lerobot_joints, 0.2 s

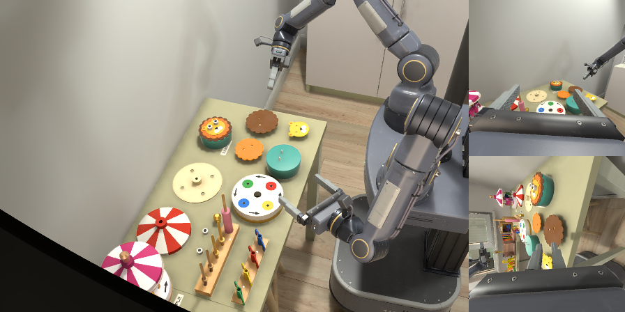R joints 14 47 -13 84 50 72 124, 533 -191 102, 10 85 -52, 16 -53 -84, 17. L joints 74 5 2 121 68 93 28, 329 369 284, 80 -60 -7, -61 -79 -12, 110. Torso joints 446. Camera 210 1127 1336, 23 -61 -76, -96 -25 -8
{"right_j1.pos": 13.7, "right_j2.pos": 46.9, "right_j3.pos": -12.5, "right_j4.pos": 83.5, "right_j5.pos": 50.0, "right_j6.pos": 71.5, "right_j7.pos": 123.8, "right_grip.pos": 16, "left_j1.pos": 73.7, "left_j2.pos": 4.7, "left_j3.pos": 2.5, "left_j4.pos": 121.3, "left_j5.pos": 68.0, "left_j6.pos": 92.6, "left_j7.pos": 27.8, "left_grip.pos": 100, "t1.pos": 446.3}

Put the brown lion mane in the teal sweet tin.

{"right_j1.pos": 11.8, "right_j2.pos": 50.2, "right_j3.pos": -15.0, "right_j4.pos": 80.1, "right_j5.pos": 48.5, "right_j6.pos": 71.6, "right_j7.pos": 132.3, "right_grip.pos": 16, "left_j1.pos": 73.7, "left_j2.pos": 4.7, "left_j3.pos": 2.5, "left_j4.pos": 121.3, "left_j5.pos": 68.0, "left_j6.pos": 92.6, "left_j7.pos": 27.8, "left_grip.pos": 100, "t1.pos": 446.3}
